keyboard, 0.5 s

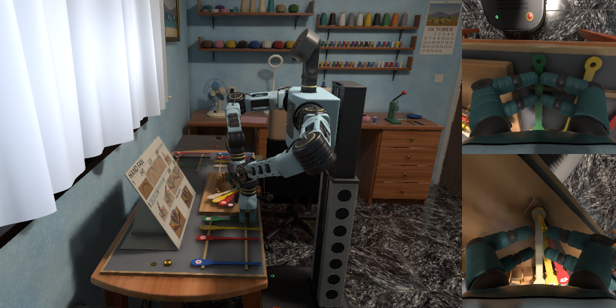R 43 616 1321, 9 99 -11, 61 -14 -78, 14, tips 19 -15 109, 19 15 109, -19 15 109, -19 -15 109. L 64 651 1110, 0 99 14, -3 14 -99, 1, tips 19 9 108, 19 -9 108, -19 -9 108, -19 9 108. Base. Camera 662, 0 32 95, 100 -1 0

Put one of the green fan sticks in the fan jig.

R> d3 r69 w36 e2 L> a7 r46 w61 k4 q7 l1 x1 index 0 1 -2 middle 0 1 -1
